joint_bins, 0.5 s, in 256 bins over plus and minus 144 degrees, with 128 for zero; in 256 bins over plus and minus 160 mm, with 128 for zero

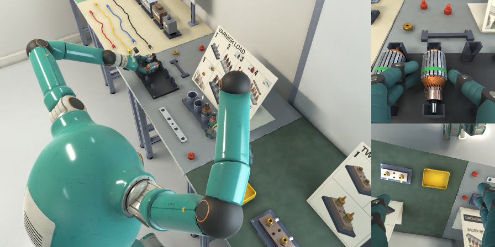R joints 37 136 25 106 -36 103 130, 328 -292 362, 0 0 -100, 0 100 0, 126, tips 0 -75 146, 12 74 147, -12 74 147. L joints 71 106 -73 106 -124 6 -50, 590 455 55, 79 -18 -58, -27 -96 -7, 43, tips 0 31 145, 12 -30 146, -12 -30 146. Torso joints 386. Base. Camera -135 -647 1144, 42 49 -76, 73 -68 -4

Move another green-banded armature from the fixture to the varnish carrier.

128 128 128 128 128 128 128 255 128 128 128 128 128 128 128 128 128 127 127 129 128 126 128 130 71 128 129 129 128 134 128 128 134 128 128 128 128 128
